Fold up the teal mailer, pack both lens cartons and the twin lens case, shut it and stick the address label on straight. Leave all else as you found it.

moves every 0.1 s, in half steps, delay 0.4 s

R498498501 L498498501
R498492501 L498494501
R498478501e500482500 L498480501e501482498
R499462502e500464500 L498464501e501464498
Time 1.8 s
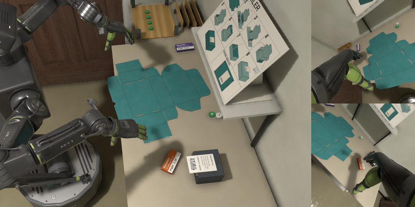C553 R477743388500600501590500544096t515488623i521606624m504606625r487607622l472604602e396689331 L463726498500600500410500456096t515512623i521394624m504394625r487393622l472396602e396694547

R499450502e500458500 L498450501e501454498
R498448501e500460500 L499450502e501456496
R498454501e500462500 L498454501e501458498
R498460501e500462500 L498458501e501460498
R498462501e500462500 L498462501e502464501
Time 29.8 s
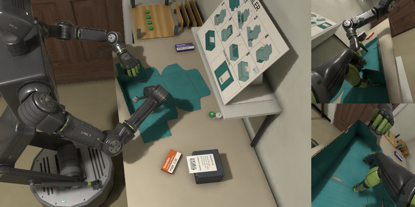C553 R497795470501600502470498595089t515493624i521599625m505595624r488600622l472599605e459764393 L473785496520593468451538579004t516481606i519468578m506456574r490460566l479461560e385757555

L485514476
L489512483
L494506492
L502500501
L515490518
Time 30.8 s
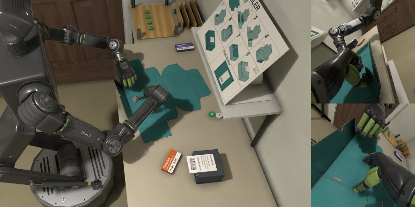C553 R497795470501600502470498595089t515493624i521599625m505596624r488600622l472599605e459764394 L470787489516593466461538584004t516481606i519468578m506456574r490460566l479461560e387760553

L501486539500476500500
L493490538500474500500
L490490539500474500500
L492490535501478503500
L504492525508498507500
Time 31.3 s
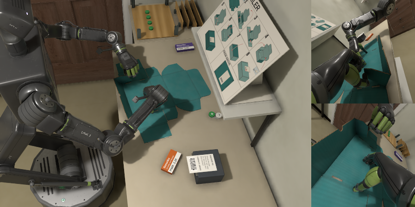C553 R497795470501600502470498595089t516493624i521599625m505596624r488600622l472599605e459764394 L472783500523593470445538575004t516481606i519468578m506456574r490460566l479461560e381756557

L516496514513520511500
L524496511517530512500
L527500514519532513500
L538508524519530513500
L549520536519528513500
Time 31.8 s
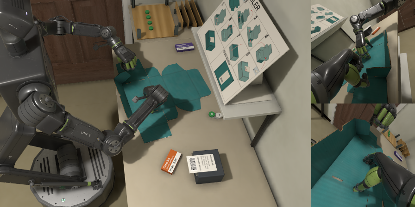C553 R497795470501600502470498595089t515493624i521599625m505596624r488600622l472599605e459764393 L471780508521595476438532572004t516481606i519468578m506456574r490460566l479461560e379752561

L560534551518524510500
L568544560518520509500
L568550560519518507500
L564552554517516506500
L548550538515512505500
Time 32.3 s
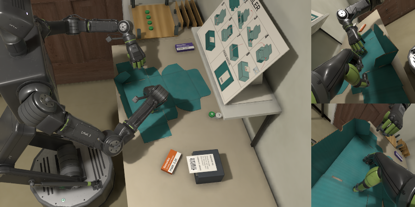C553 R497795470501600502470498595089t515493624i521599625m505596624r488600622l472599605e459764393 L481784517505599489458512590004t516481606i519468578m506456574r490460566l479461560e400748556

L533546520513506507500
L521538512511504504500
R497538490 L514526507508502503500
L507514505
L504504501
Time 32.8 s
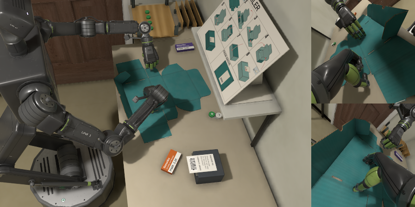C553 R497795470501600502470498595089t516492624i521599625m505596623r488600622l472599605e459764394 L495798530498600502470497595004t516481606i519468578m506456574r490460566l479461560e420742544

hold
hold
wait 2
L500500500
hold
L500500500
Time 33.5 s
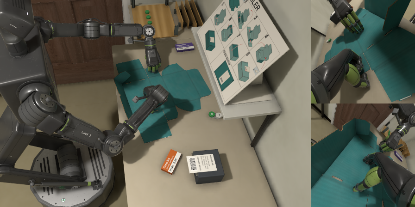C553 R497795470501600502470498595090t516493624i521599625m505596623r488600622l472599605e459764393 L497801531497600506471493595004t516481606i519468578m506456574r490460566l479461560e423741541

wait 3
L498504499
L494506498
L494506498500498500500
L498504499
L500504500
L502500501
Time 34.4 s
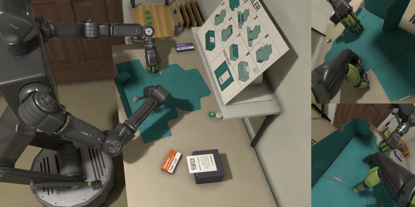C553 R497795470501600502470498595090t516493624i521599625m505596623r488600622l472599605e459764393 L496802531497600506471493595004t516481606i519468578m506456574r490460566l479461560e422742542

hold
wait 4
L503500491
L506500483
L505500485
L506500489
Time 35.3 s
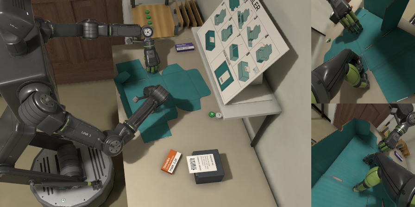C553 R497795470501600502470498595090t516493624i521599625m505596623r488600622l472599605e459764393 L495802531497600506470493595004t516481606i519468578m506456574r490460566l479461560e421743542

L505494491
L503486491
L504474489
L505468487
L509464482
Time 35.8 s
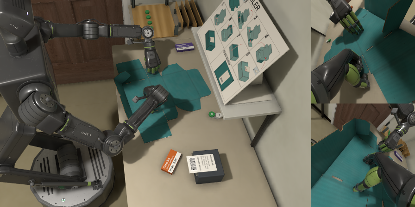C553 R497795470501600502470498595090t516492624i521599625m505595623r488600622l472599605e459764393 L496801528497600506470493595006t516483608i519468578m506456574r490460566l479461560e422743542

L511464476
L511466470
L512470466
L509484474
L505498485
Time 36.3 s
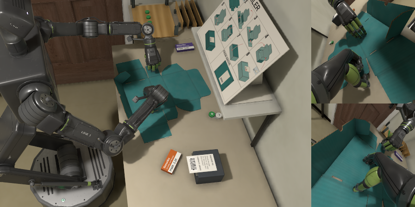C553 R497795470501600502470498595090t516492624i521599625m505595623r488600622l472599605e459764393 L497793526497600506470493595007t517483608i519468578m506456574r490460566l479461560e422741543

hold
hold
L497516508
L494526523
L491538533
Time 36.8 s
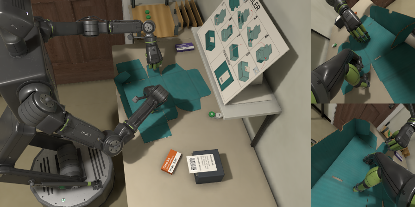C553 R497795470501600502470498595090t515492624i521599625m505596623r488600622l472599605e459764393 L498788523497600506470493595006t517483607i519468578m506456574r490460566l479461560e423739543

L491546533
L494548523
L499542510
L504526495
L507508487
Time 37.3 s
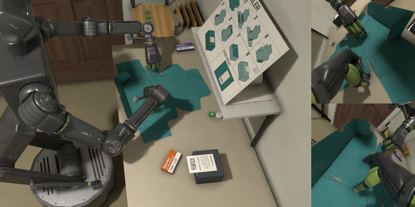C553 R497795470501600502470498595090t515493624i521599625m505596623r488600622l472599605e459764393 L496796529497600506470494595004t516481606i519468578m506456574r490460566l479461560e421741544

L504490489
L503476492
L507460487
L510448478
L515448465
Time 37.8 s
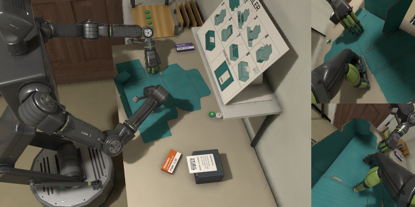C553 R497795470501600502470498595090t515493624i521599625m505596623r488600622l472599605e459764393 L496800528497600506470493595004t516481606i519468578m506456574r490460566l479461560e422743542

L517456453e515482495
L520468443
L524482438
L525504437
L521522440
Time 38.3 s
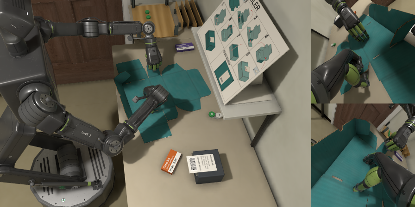C553 R497795470501600502470498595090t515493624i521599625m505596623r488600622l472599605e459764393 L499788521497600506470493595004t516481606i519468578m506456574r490460566l479461560e423740542

L519536445
L519544454
L515548465
L509544475
L505528487
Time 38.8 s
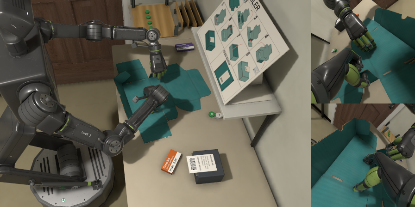C553 R497795470501600502470498595090t515493624i521599625m505596623r488600622l472599605e459764393 L504790504496600506470493595004t516481606i519468578m506456574r490460566l479461560e429740533

hold
hold
hold
hold
L492482529
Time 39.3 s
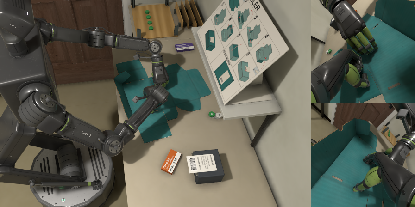C553 R497795470501600502470498595090t515493624i521599625m505596623r488600622l472599605e459764393 L506799498497600506470493595004t516481606i519468578m506456574r490460566l479461560e431742527

L481464559
L475458582
L471464589i500499500
L471494589e470494549
L473526582e475498536
L480540563
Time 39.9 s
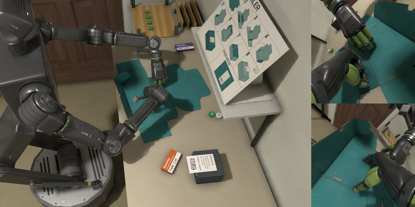C553 R497795470501600502470498595090t515493624i521599625m505596623r488600622l472599605e459764393 L504794507497600506470493595004t516481606i519468578m506456574r490460566l479461560e427742535

L487538542
L493532527
L496522518
L499512508
L501504503
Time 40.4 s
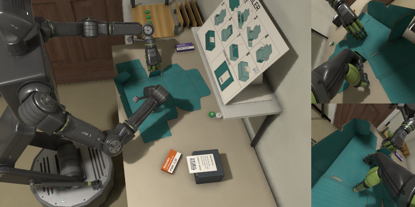C553 R497795470501600502470498595090t515493624i521599625m505596623r488600622l472599605e459764393 L496796527497600506470494595004t516481606i519467578m506456574r490460566l479461560e421742543

hold
hold
L502502501
L502506501
L503506499
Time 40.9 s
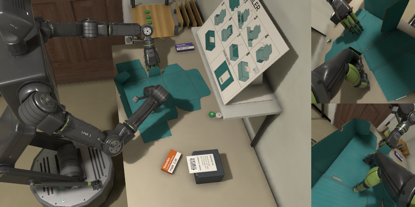C553 R497795470501600502470498595090t515493624i521599625m505596623r488600622l472599605e459764393 L495800531497600506470494595004t516481606i519467578m506456574r490460566l479461560e421742543

L503506499
hold
L500504500
L500504500
hold
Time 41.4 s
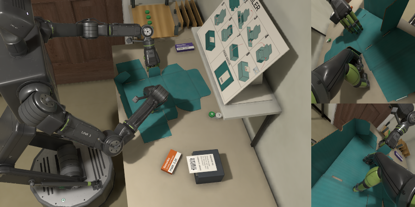C553 R497795470501600502470498595090t515493624i521599625m505596623r488600622l472599605e459764393 L495802531497600506470494595004t516481606i519467578m506456574r490460566l479461560e421742543

L502500501
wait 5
L505500491
L507500481
L507500481
L506500489
L504492495
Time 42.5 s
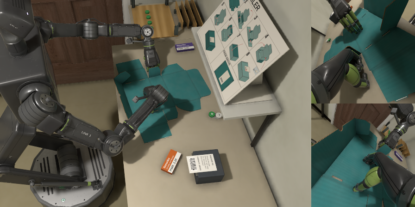C553 R497795470501600502470498595090t515493624i521599625m505596623r488600622l472599605e459764393 L495802530497600506470494595004t516481606i519467578m506456574r490460566l479461560e421743542

L503484497
L504476495
L505470493
L504468489
L505466485
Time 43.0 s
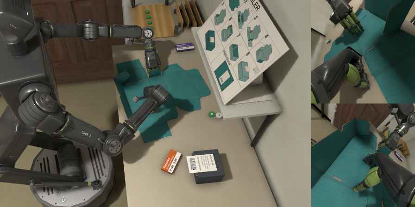C553 R497795470501600502470498595090t515493624i521599625m505596623r488600622l472599605e459764393 L496801527497600506470494595004t516481606i519467578m506456574r490460566l479461560e422743542

L509466480
L511470476
L508482484
L504494495
hold
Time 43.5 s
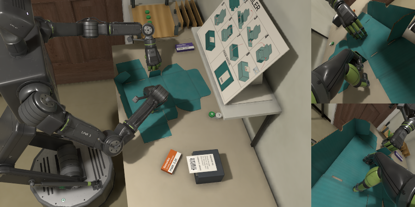C553 R497795470501600502470498595090t515493624i521599625m505596623r488600622l472599605e459764393 L497792524497600506470493595004t516481606i519467578m506456574r490460566l479461560e422740543

hold
L493498525500502500500
L488500547
L489520543500502500500
L493544525
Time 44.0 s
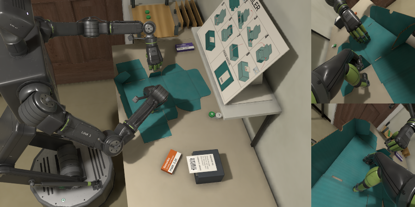C553 R497795470501600502470498595090t515493624i521599625m505596623r488600622l472599605e459764393 L498789522497600506470493595004t516481606i519467578m506456574r490460566l479461560e423740542

L498548512
L502538507
L503528503
L502522501
L500512500
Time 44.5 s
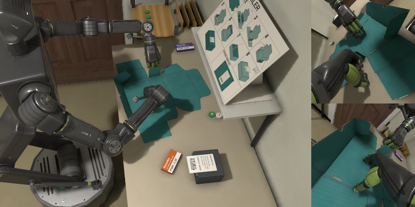C553 R497795470501600502470498595090t515493624i521599625m505596623r488600622l472599605e459764393 L496796530497600506472494596004t516481606i519467578m506456574r490460566l479461560e421741543

hold
hold
L502502501
L500504500500498500500
L497506501
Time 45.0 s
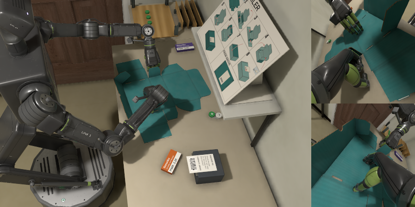C553 R497795470501600502470498595090t515493624i521599625m505596623r488600622l472599605e459764393 L496800531497600506472493596004t516481606i519467578m506456574r490460566l479461560e422742542

L499506502500498500500
L502504501
L502504501
L502504501
hold
hold
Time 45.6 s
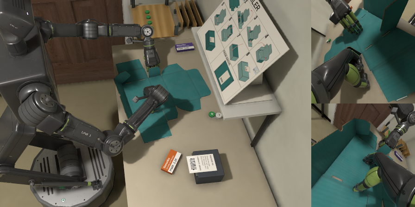C553 R497795470501600502470498595090t515493624i521599625m505596623r488600622l472599605e459764393 L495802531497600506470493595004t516481606i519467578m506456574r490460566l479461560e421743542

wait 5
L504500489
L507500479
L507500479
L507500486
L505492491
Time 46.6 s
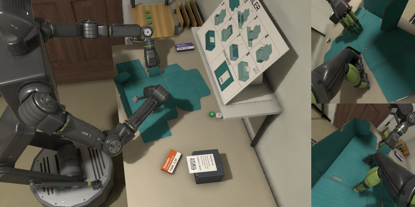C553 R497795470501600502470498595090t515493624i521599625m505596623r488600622l472599605e459764393 L495802531497600506470493595004t516481606i519467578m506456574r490460566l479461560e421743542

L504484495
L503476497
L504470495
L506466489
L506466483
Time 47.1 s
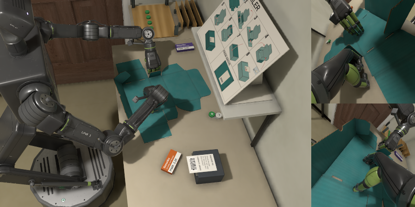C553 R497795470501600502470498595090t515493624i521599625m505596623r488600622l472599605e459764393 L497801527497600506470493595004t516481606i519467578m506456574r490460566l479461560e422743541

L507468479
L510470478
L508482484
hold
hold
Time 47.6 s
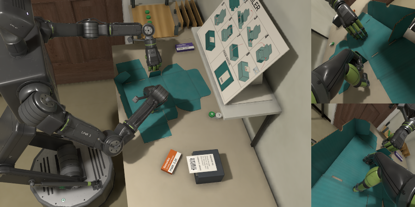C553 R497795470501600502470498595090t515493624i521599625m505596623r488600622l472599605e459764393 L498792523497600506470493595004t516481606i519467578m506456574r490460566l479461560e422741542

hold
L493496525499502502500
L487496548
L488518547500502500500
L493544532
